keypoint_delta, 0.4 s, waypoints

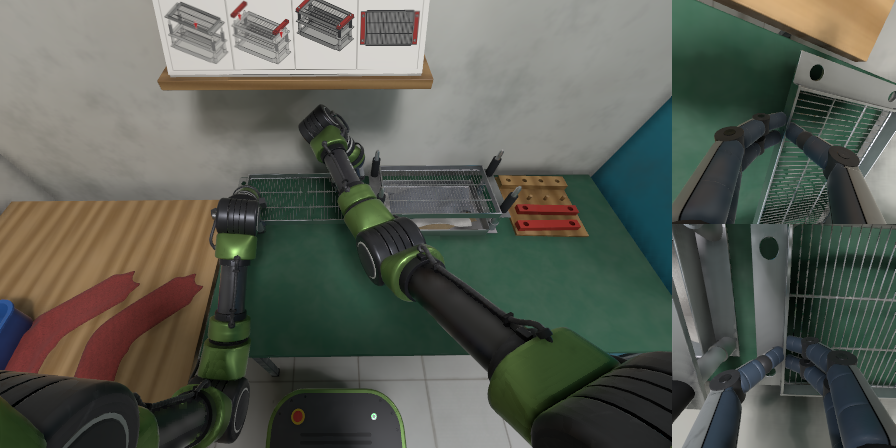R 32 661 596, 0 100 2, -99 0 -16, 0, tips 0 -7 144, 12 9 146, -12 6 146. L -213 665 472, -5 96 28, -18 -28 94, 0, tips 0 8 144, 12 -5 146, -12 -10 146. Base. Head 0 55. Camera 1509, 0 82 57, 100 0 0

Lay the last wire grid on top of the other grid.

R488434363484487570486488563t500521488i500482491m500485493 L524476326470466555477476562t500480488i500516491m500517492 B500500500
